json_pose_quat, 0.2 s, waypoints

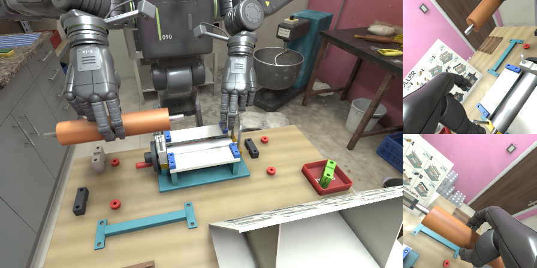R 606 -195 1175, 0 0 -100, 100 -1 0, 38, tips 15 20 124, 23 72 125, 6 72 126, -10 43 55, -22 42 50. L 520 58 1100, 0 0 -100, -93 38 0, 86, tips 15 4 124, 24 -97 126, 6 -97 125, -10 -40 66, -21 -39 60. Base. Camera 966 -115 1429, -75 17 -64, 23 97 -1
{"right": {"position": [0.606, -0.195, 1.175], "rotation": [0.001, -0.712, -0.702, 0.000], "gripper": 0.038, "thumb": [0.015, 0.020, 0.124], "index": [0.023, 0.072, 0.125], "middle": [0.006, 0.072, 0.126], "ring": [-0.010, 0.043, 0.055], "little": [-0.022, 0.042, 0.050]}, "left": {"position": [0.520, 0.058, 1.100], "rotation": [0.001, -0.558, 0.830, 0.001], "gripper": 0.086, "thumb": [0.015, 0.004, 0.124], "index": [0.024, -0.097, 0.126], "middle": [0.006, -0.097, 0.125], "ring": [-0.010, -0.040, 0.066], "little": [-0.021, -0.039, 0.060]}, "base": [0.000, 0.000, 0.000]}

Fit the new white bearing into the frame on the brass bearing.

{"right": {"position": [0.606, -0.195, 1.177], "gripper": 0.023, "thumb": [0.017, 0.045, 0.117], "index": [0.023, 0.060, 0.122], "middle": [0.005, 0.058, 0.120], "ring": [-0.010, 0.042, 0.056], "little": [-0.022, 0.041, 0.051]}, "left": {"position": [0.495, 0.004, 1.110], "rotation": [0.000, -0.588, 0.809, -0.001], "ring": [-0.010, -0.040, 0.065], "little": [-0.021, -0.039, 0.059]}}
